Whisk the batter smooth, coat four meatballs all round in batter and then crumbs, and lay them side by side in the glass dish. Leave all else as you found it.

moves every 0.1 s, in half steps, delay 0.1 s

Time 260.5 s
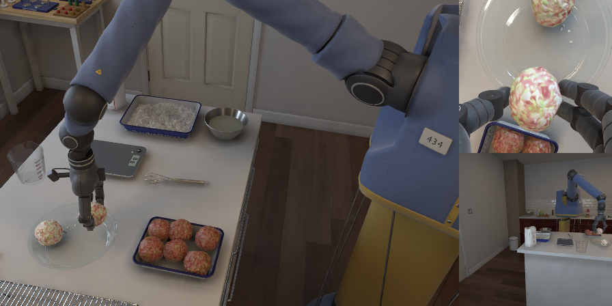C538 R421714452500600500490500599053t500461677i515537678m485537678e480558518

hold
hold
hold
hold
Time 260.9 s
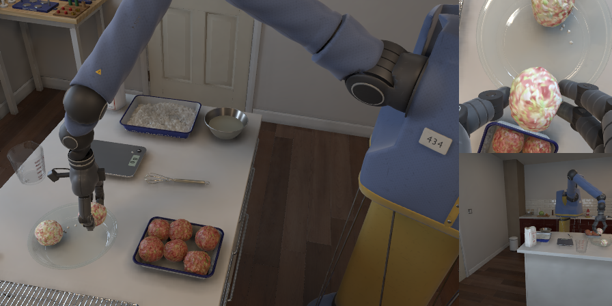C538 R421714451500600500490500599053t500461677i515537678m485537678e480558518

hold
hold
hold
hold
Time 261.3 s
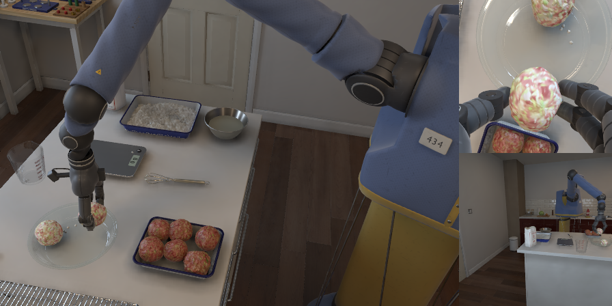C538 R421714451500600500490500599053t500461677i515537678m485537678e480558518

hold
hold
hold
hold
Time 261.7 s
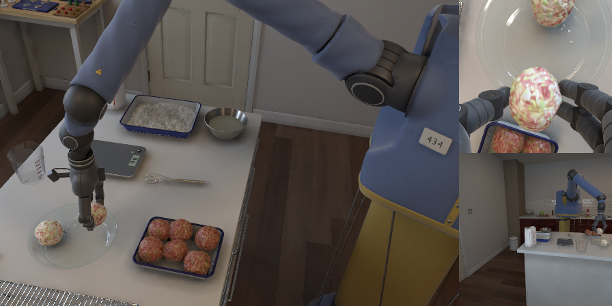C538 R421714451500600500490500599053t500461677i515537678m485537678e480558518

hold
hold
hold
hold
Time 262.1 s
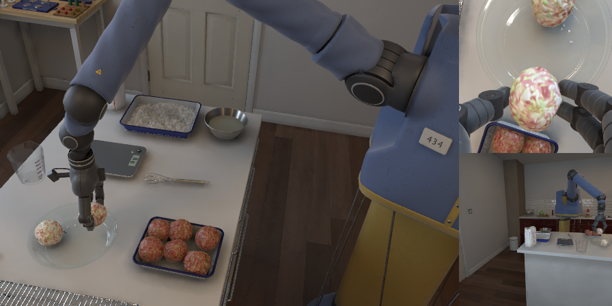C538 R421714451500600500490500599053t500461677i515537678m485537678e480558518

hold
hold
hold
hold
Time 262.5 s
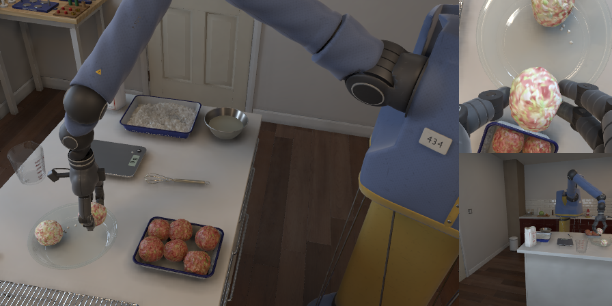C538 R421714451500600500490500599053t500461677i515537678m485537678e480558518

hold
hold
hold
hold
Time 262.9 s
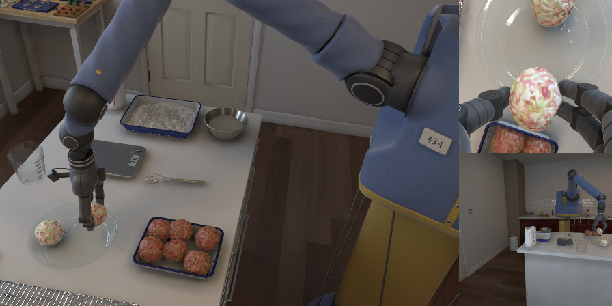C538 R421714451500600500490500599053t500461677i515537678m485537678e480558518

hold
hold
hold
hold
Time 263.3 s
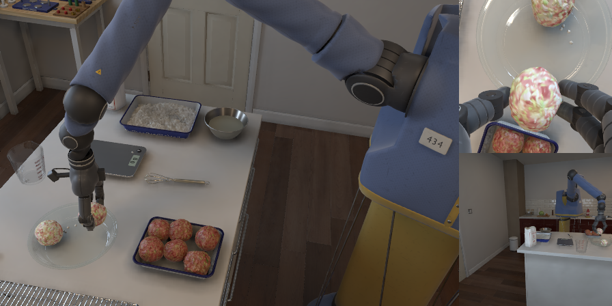C538 R421714451500600500490500599053t500461677i515537678m485537678e480558518

hold
hold
hold
hold
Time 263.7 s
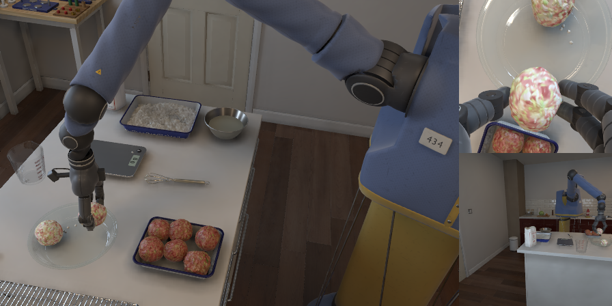C538 R421714451500600500490500599053t500461677i515537678m485537678e480558518

hold
R503506500
R503520500
R504542502
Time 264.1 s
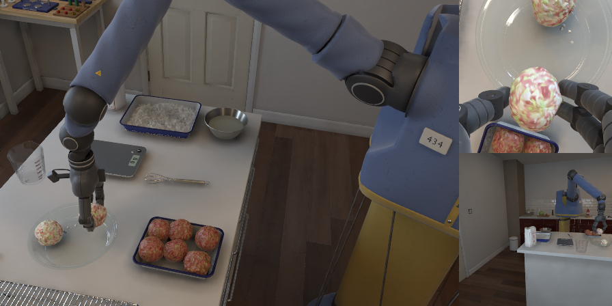C538 R421717451500600500490500599053t500461677i515537678m485537678e479560517

R503556503
R503560503
R501554501
R503542500
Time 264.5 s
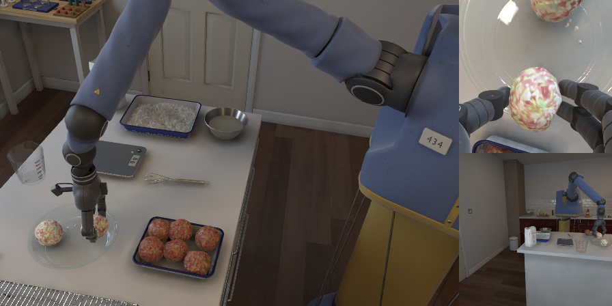C538 R421730451500600500490500599053t500461677i515537678m485537678e475567514

R504528502
R506516500
R503508500
R503502500
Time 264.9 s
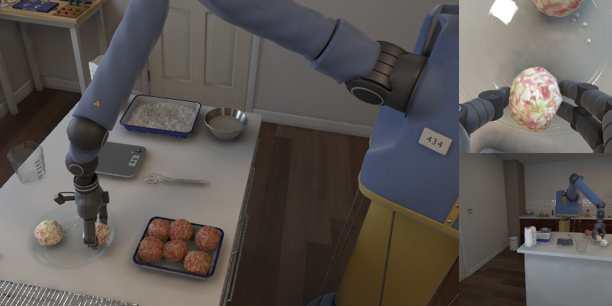C538 R421735452500600500489500599053t500461677i515537678m485537678e474571513

hold
hold
hold
hold
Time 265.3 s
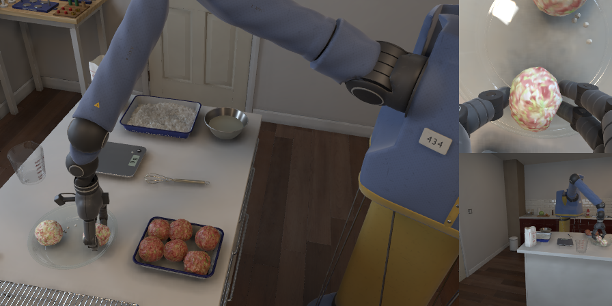C538 R421736451500600500489500599053t500461677i515537678m485537678e474571513

Rt500503499i500497499m500498499
Rt500498500i500503500m500503500
R503494500t500492500i500508500m500508500
Rt500491500i500510500m500510500
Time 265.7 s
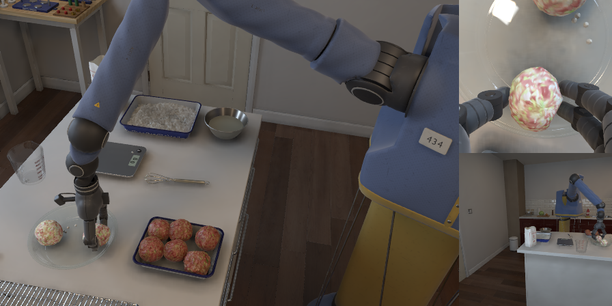C538 R421736451500600500489500599059t500458677i515540678m485540679e474571513

R503492500t500491500i500509500m500509500
Rt500496500i500505500m500505500
R504492502i500502500
R504488502
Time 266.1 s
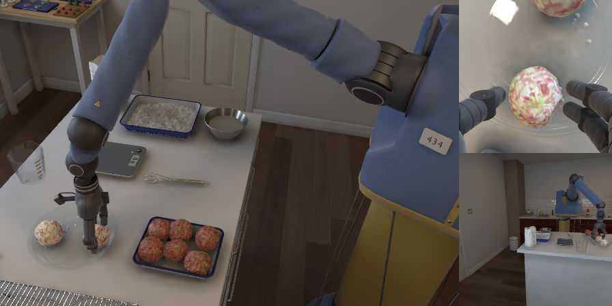C538 R421735451500600500489500599074t500451677i515547678m485548678e474570513

R503476500
R503462500
R503448500
R504444502
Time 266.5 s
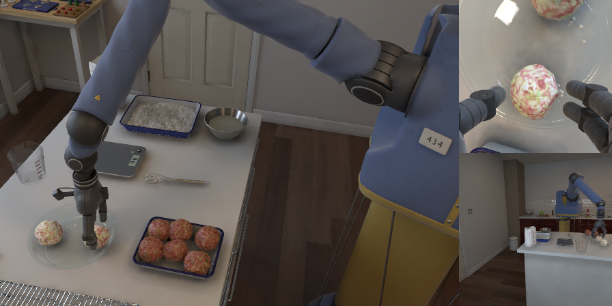C538 R421728451500600499490501599074t500451677i515547678m485548678e476566515

R504452502
R503466500
R503482500501500499500
hold
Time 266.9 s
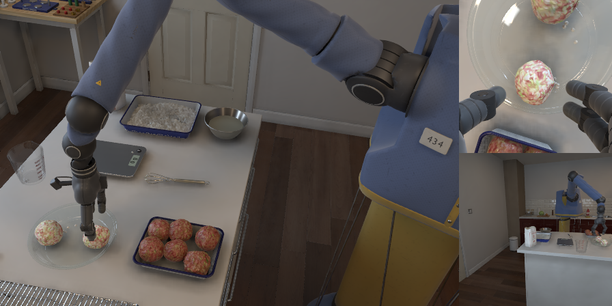C538 R421721451500600500489500599074t500451677i515547678m485548678e478562516

hold
hold
hold
hold
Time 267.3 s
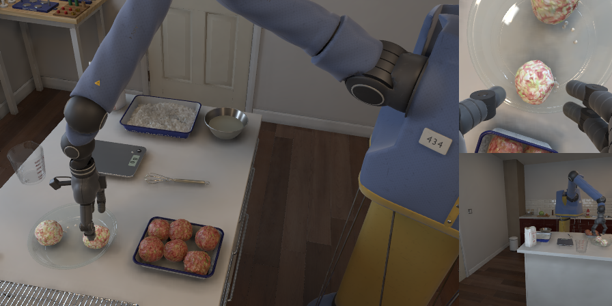C538 R421721452500600500489500599074t500451677i515547678m485548678e478562516

hold
hold
hold
hold
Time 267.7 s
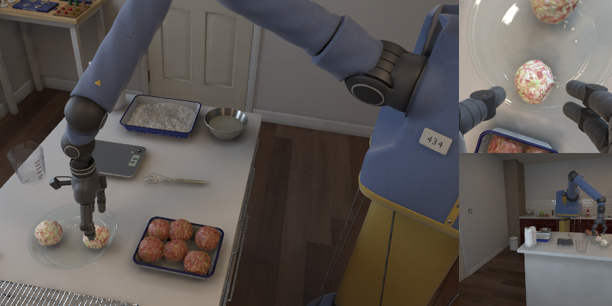C538 R421721452500600500489500599074t500451677i515547678m485548678e478562516

R517496498500508500500t500499500
R536496494500520500500
R563496491500536497500
R588496486499548496500
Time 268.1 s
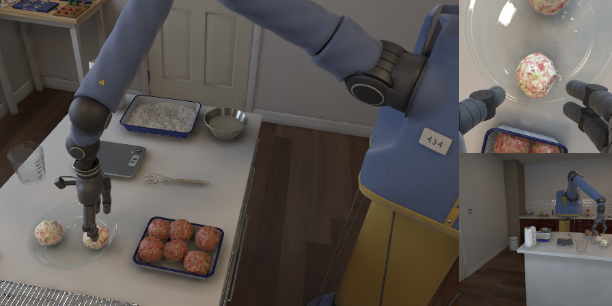C538 R428721450501600500504500600075t500450677i515547678m485548678e478563520

R610494483499562496500
R625494482499572493500
R631496479497576491500
R628496479496574493500
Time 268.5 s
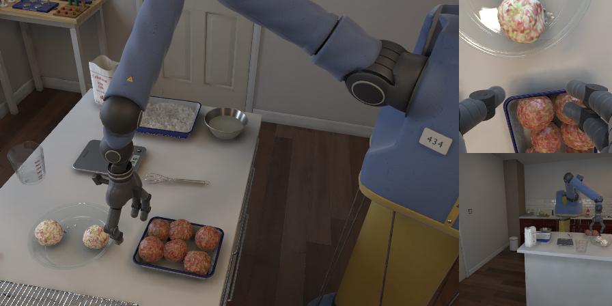C538 R453720447504600497552500585075t500450677i515547678m485548678e479568532

R617496482497566494500
R601496485497556494500
R574498489497542497500
R548498493497528497500
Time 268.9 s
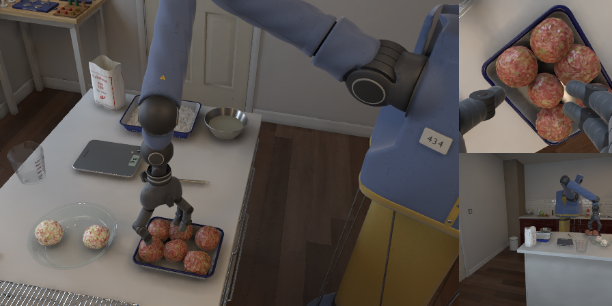C538 R474720443504600493582501557075t500450677i515547678m485548678e480575540

R524498497
hold
hold
R503496500500500500500
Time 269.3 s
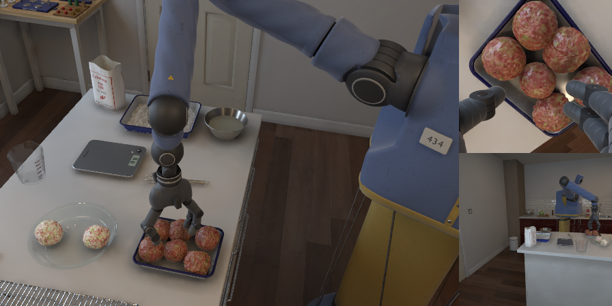C538 R476720443504600492585500552075t500450677i515547678m485548678e480576541

hold
R503496500
hold
R503500500497500497500
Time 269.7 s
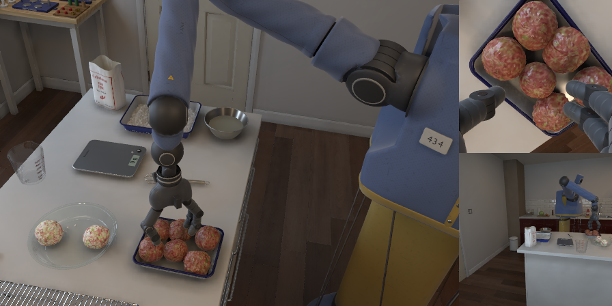C538 R476720443504600492586500552075t500450677i515547678m485548678e480576541

R504506499488498492500
R503516497478494488500e514556568
R504532499470494482500e518542560
R503540497468494480500e514518539
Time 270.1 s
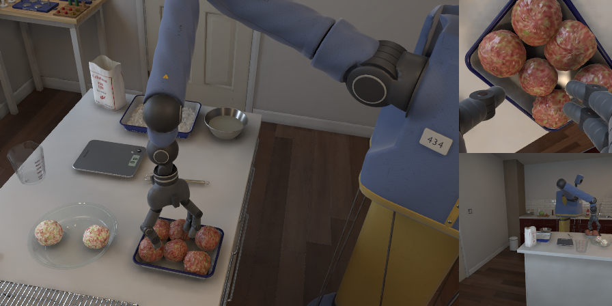C538 R477725442514597479584500554075t500450677i515547678m485548678e482583552

R503546497474496483500e505522523
R503552500481498488500
R503544500489500494500
R503526503496500498500
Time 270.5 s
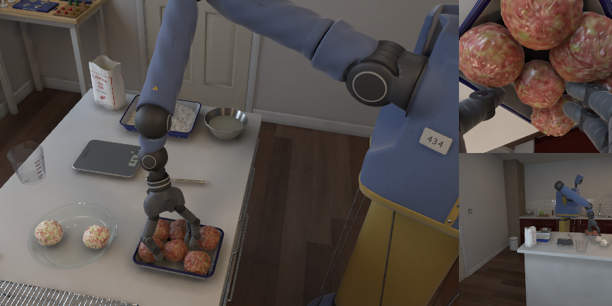C538 R477735441524591465583500556075t500450677i515548678m485548678e483590555

R503510503i500501500
hold
hold
Rt500501500
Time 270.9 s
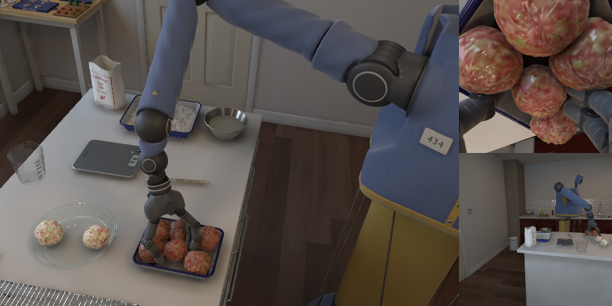C538 R478736441524591465583500556075t500450677i515548678m485548678e482591556

hold
hold
hold
hold
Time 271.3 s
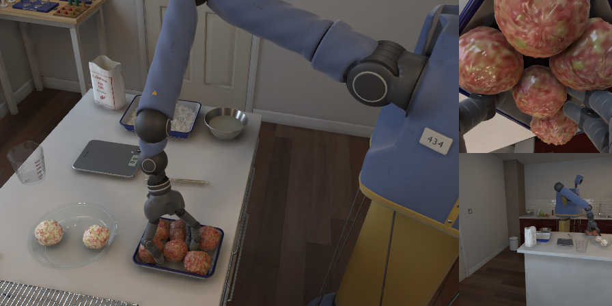C538 R477736441524591465583500556075t500451677i515548678m485548678e482591556

hold
Rt500503500i500497500m500497499
Rt500512500i500488500m500488500
Rt500512500
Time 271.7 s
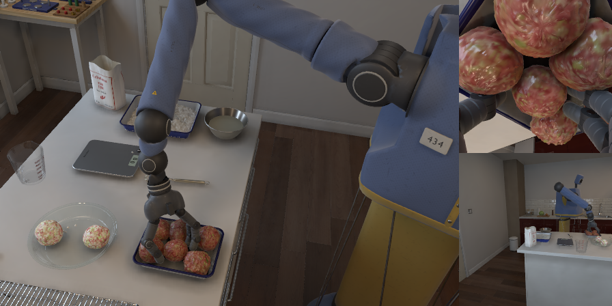C538 R477736441524591465583500556069t500454677i515546678m485545678e482591556

Rt500512500i500488500m500488500
R500500503t500511500i500493500m500494500
Rt500503499i500497499m500497499
Rt500504499i500495499m500496499
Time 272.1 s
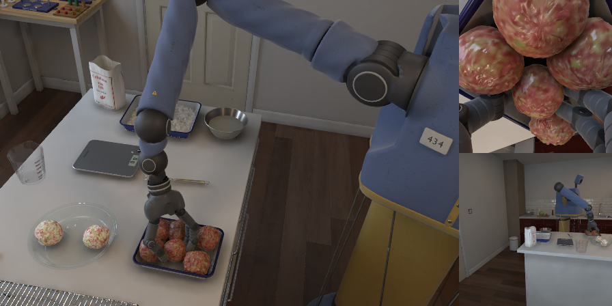C538 R477736441524591465583500556053t500464677i515541678m485536678e482591556

R501490501t500504499i500493499m500495499
R501478501
R501460501
R503444503
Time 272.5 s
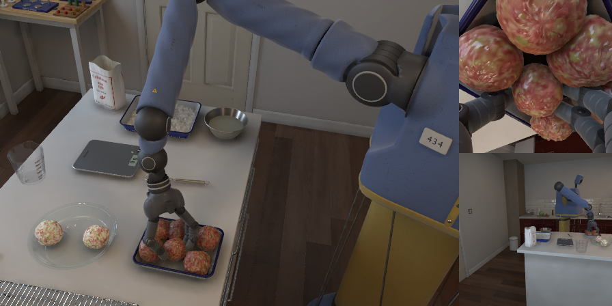C538 R477733441524591465583500556051t500464677i515539678m485534678e483587556

R502434514501500501500
R502432528504500504500
R504444554508502506500
R503462577511502506500
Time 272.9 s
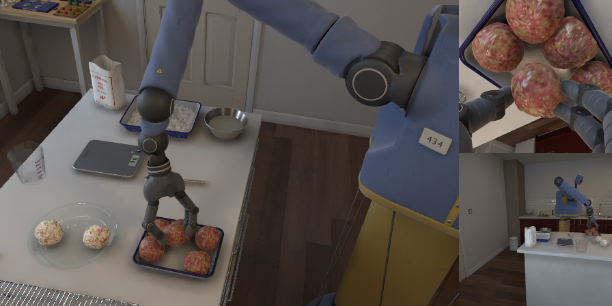C538 R477720448521592468583501555050t500464677i515539678m485534678e490570556

R502478596514504509500
R502488608517504509500
R506492615518504511500e540432496
R507494613519504512500e537436493
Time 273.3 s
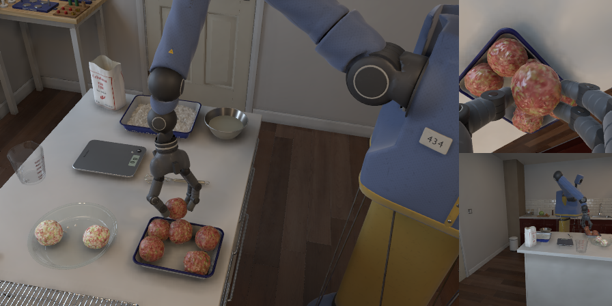C538 R477717470513597478585501553050t500464677i515538678m485533678e499553557

R510496614521504511500e533444491
R510496614519504509500t500504499e531452493
R511496612518504511500e530456494
R514496612519506512500
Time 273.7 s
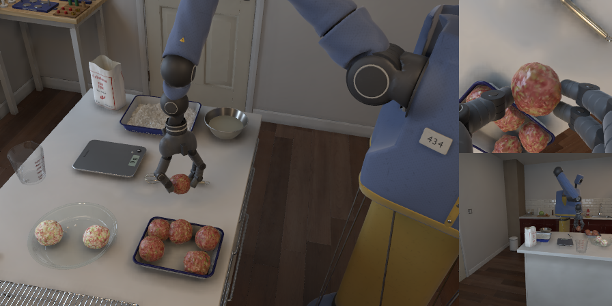C538 R478717495505599490587501550049t500464677i515538678m485533678e508541556

R520496613521506511500
R524496611519504509500t500504499
R526496610519504509500
R530498611522504509500
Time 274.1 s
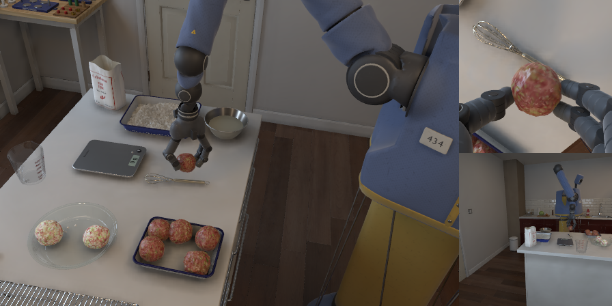C538 R482717519497600503588501547049t500464677i515538678m485533678e514533556

R531498610522504509500
R534498607519506509500
R537496607519506509500e507490493
R543496608521504511500e502494490
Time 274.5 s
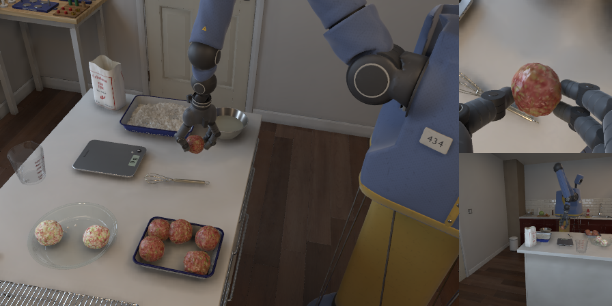C538 R489718543491598518590500543049t500464677i515538678m485533678e518529555

R544496606522504509500e499500496
R546498605521506508500e496506504
R550500604521506508500e493512507
R551500602521504508500e491516508
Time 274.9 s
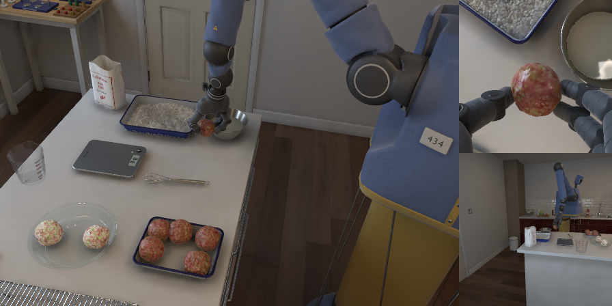C538 R498718566486594532592500540049t500464676i515538678m485533678e519528555

R553498604521504508500e490518512
R553498601519504509500e487522515
R549498591518504508500e487524515
R544498577517504506500e485526514
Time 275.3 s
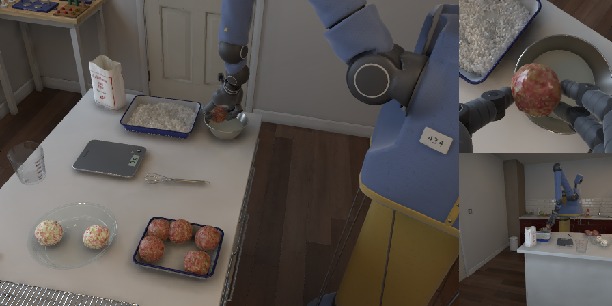C538 R508718588481587545593501538049t500464676i515538678m485533678e519531558

R532498555513504505500e485522511
R521498535510502502500e487518509
R511496517e490514504
hold
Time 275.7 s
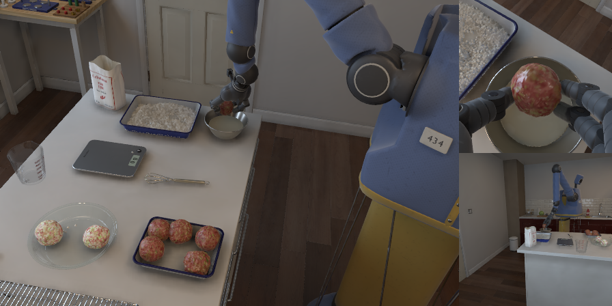C538 R513718597480584551593500536049t500464676i515538678m485533678e518533560

hold
hold
R501498499
hold
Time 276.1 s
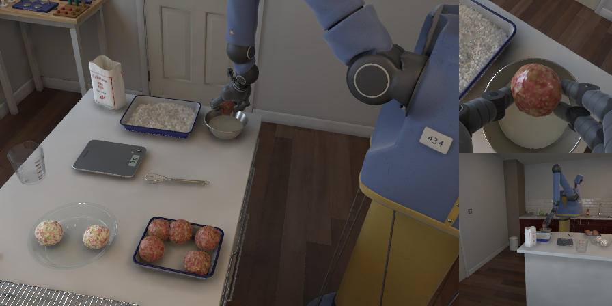C538 R513718597480584551593500536049t500464676i515538678m485533678e517533560

R501498499
R500500500
hold
R501498499
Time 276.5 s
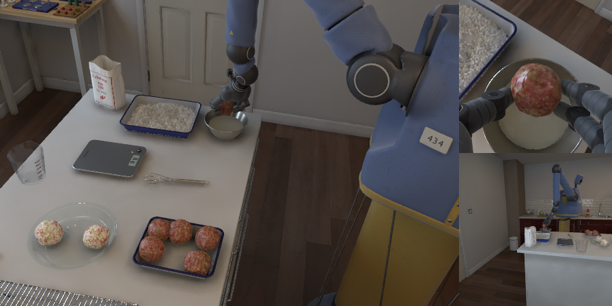C538 R512718597480584551593500536049t500464676i515538678m485533678e517534560

hold
hold
hold
hold
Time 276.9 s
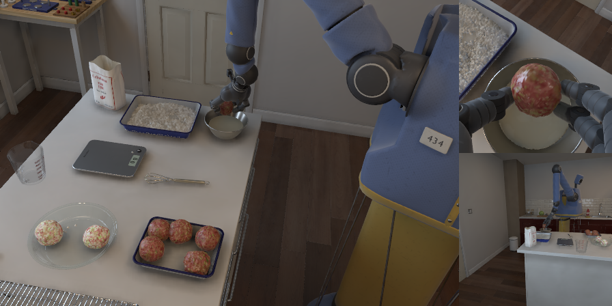C538 R512718597480584551593500536049t500464676i515538678m485533678e517534560

hold
hold
hold
hold
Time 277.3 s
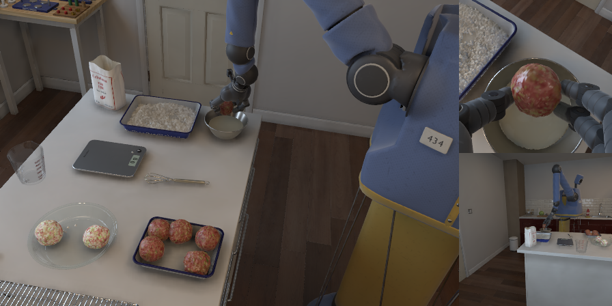C538 R512718597480584551593500536049t500464676i515538678m485533678e517534560

hold
hold
hold
hold
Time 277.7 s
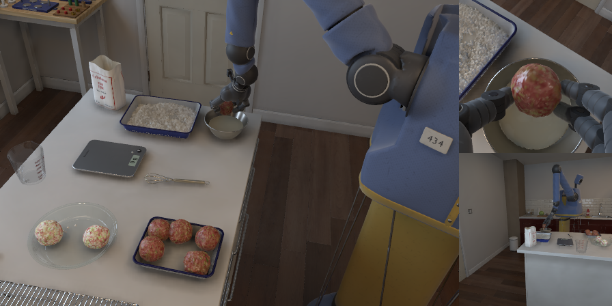C538 R512718597480584551593500536049t500464676i515538678m485533678e517534560

hold
hold
hold
hold
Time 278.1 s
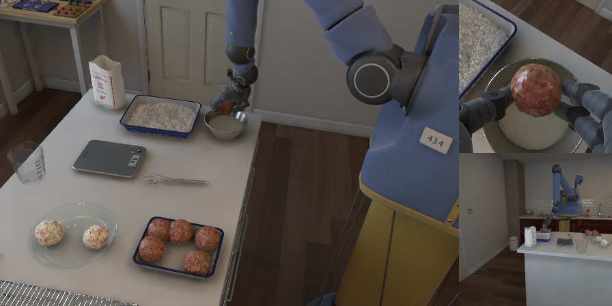C538 R512718597480584551593500536049t500465676i515538678m485533678e517534560

hold
hold
hold
hold
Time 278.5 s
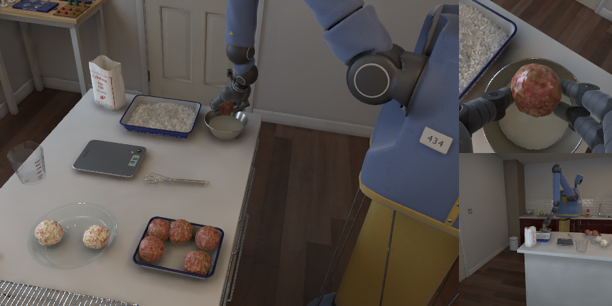C538 R512718597480584551593500536049t500464676i515538678m485533678e517534560

hold
hold
hold
hold
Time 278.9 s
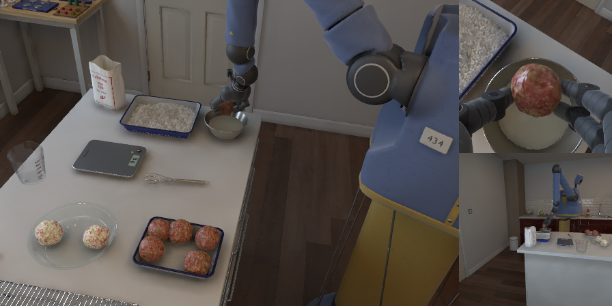C538 R512718597480584551593500536049t500465676i515538678m485533678e517534560

hold
hold
hold
hold
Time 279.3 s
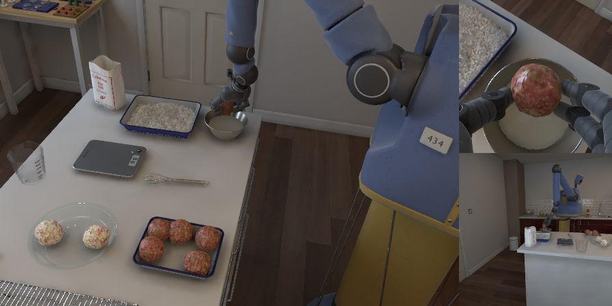C538 R512718597480584551593500536049t500465676i515538678m485533678e517534560

hold
hold
hold
hold
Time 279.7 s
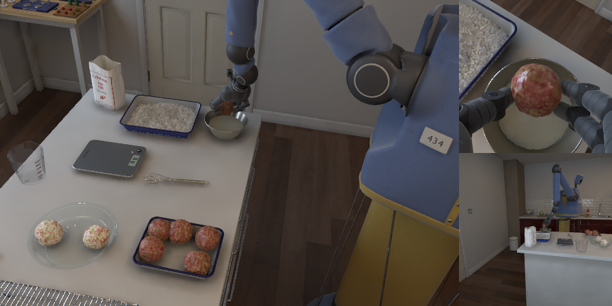C538 R512718597480584551593500536049t500465676i515538678m485533678e517534560

hold
hold
hold
hold
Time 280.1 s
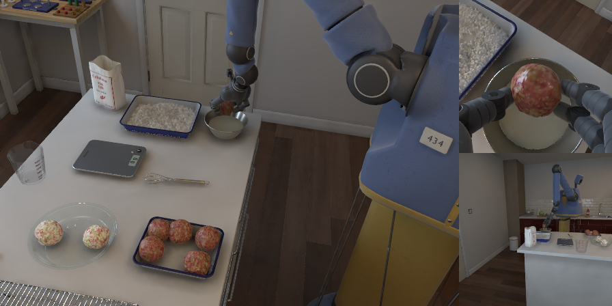C538 R512718597480584551593500536049t500465676i515538678m485533678e517534560

hold
hold
hold
hold
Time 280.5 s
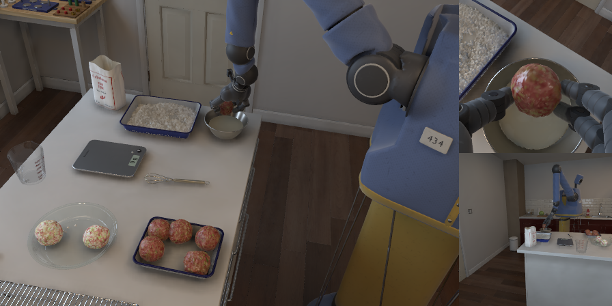C538 R512718597480584551593500536049t500465676i515538678m485533678e517534560

hold
hold
hold
hold
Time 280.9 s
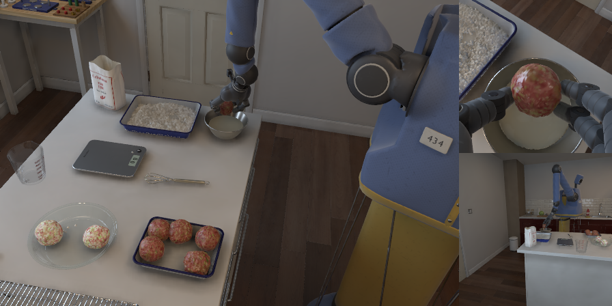C538 R512718597480584551593500536049t500465676i515538678m485533678e517534560

hold
hold
hold
hold
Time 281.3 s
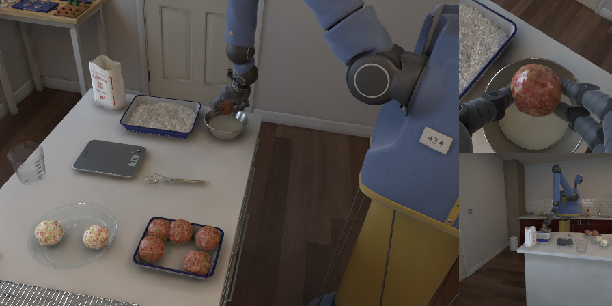C538 R512718597480584551593500536049t500465676i515538678m485533678e517534560

hold
hold
hold
hold
